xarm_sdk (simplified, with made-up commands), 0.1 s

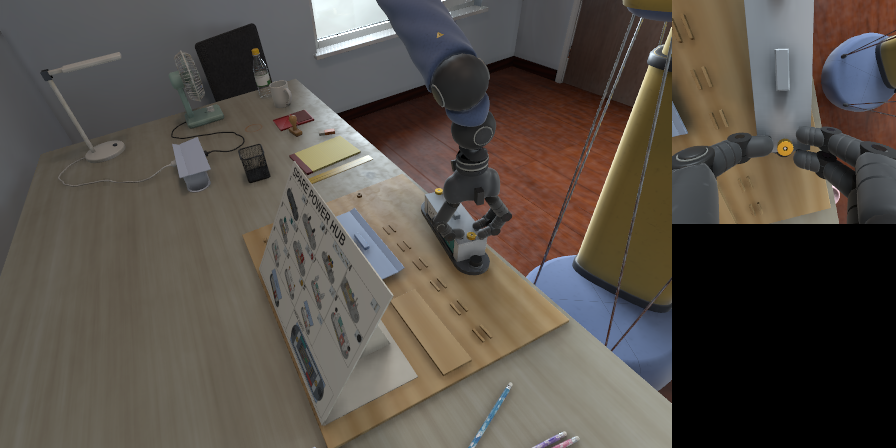R 617 -180 82, -4 5 -100, -84 53 6, 24, tips 0 -24 158, 15 23 160, -15 22 160. Camera 1191 188 707, -41 -64 -65, -77 62 -13
arm.set_servo_cartesian([617.1, -179.9, 81.5, 176.8, 1.3, -122.3])
arm.set_gripper_position(134)
arm.move_thumb(0.0, -23.8, 158.4)
arm.move_index(15.2, 22.9, 160.3)
arm.move_middle(-15.2, 22.4, 160.1)

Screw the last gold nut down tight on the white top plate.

arm.set_servo_cartesian([620.2, -179.1, 82.1, 177.1, 1.1, -96.8])
arm.set_gripper_position(135)
arm.move_thumb(0.0, -23.5, 158.6)
arm.move_index(15.2, 23.0, 160.2)
arm.move_middle(-15.2, 22.5, 160.0)
